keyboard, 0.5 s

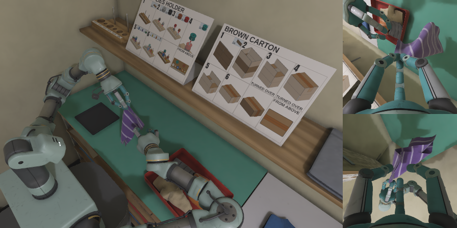R -81 767 625, -31 40 86, -90 17 -41, 35, tips 0 -25 147, 22 13 146, -21 13 147. L -164 698 721, 53 80 -29, -84 55 -3, 0, tips 0 7 148, 6 -2 148, -9 -5 149. Base. Camera 1043, 4 71 70, 100 -6 0

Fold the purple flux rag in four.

R> a4 f8 w14 x1 L> w1 q1 z43
